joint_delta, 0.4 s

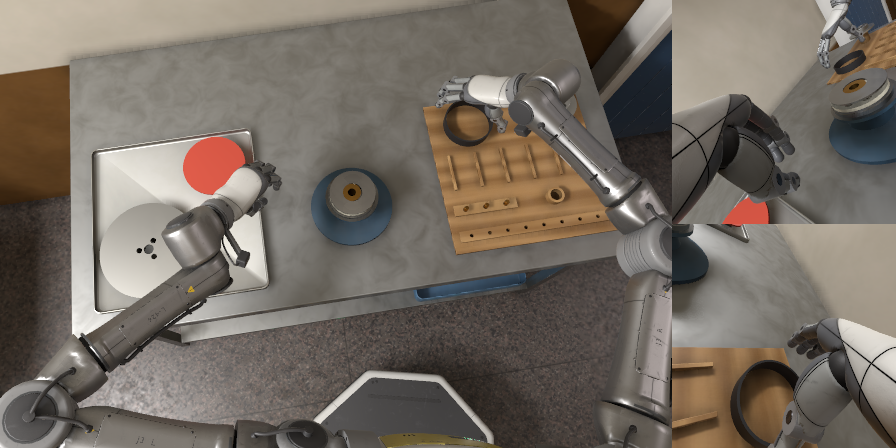R joints 82 37 -64 67 98 -60 -20, 798 -62 59, 1 2 -100, 45 89 2, 104, tips 7 -22 127, 25 125 127, 6 125 128, -11 125 124. L joints 37 105 -47 133 56 -20 45, 571 359 114, 30 -16 -94, -84 43 -34, 22, tips 15 -32 134, 25 -70 136, 6 -69 136, -11 -70 131. Torso joints 541. Base. Camera 198 177 1138, 29 4 -95, 7 -100 -2

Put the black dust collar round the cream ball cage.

R481494498500489515495500t501504502i500492506m500492505r500493505 Lt500500500i500501500m500500500r500500500 B500500500
